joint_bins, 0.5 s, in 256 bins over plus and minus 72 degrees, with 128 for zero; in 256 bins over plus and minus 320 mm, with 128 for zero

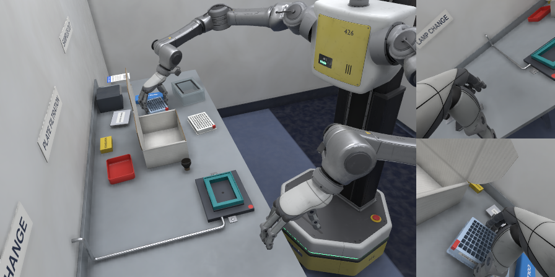R joints 43 80 -50 81 -107 46 -154, 660 -506 45, 0 0 -100, 99 -15 0, 75, tips 11 6 134, 25 97 136, 7 98 135, -11 98 131. L joints 43 64 -30 100 65 -68 18, 710 391 132, 1 0 -100, -95 31 0, 104, tips 9 11 133, 25 -111 135, 6 -113 135, -11 -114 131. Torso joints 678. Base. Camera 1092 748 769, -39 -72 -58, -85 53 -9

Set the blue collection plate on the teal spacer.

145 132 132 153 122 156 153 148 128 128 128 128 128 128 128 128 128 128 128 128 128 128 128 128 128 128 128 255 128 128 128 128 128 128 128 128 128 128 128 128 128 128 128 128
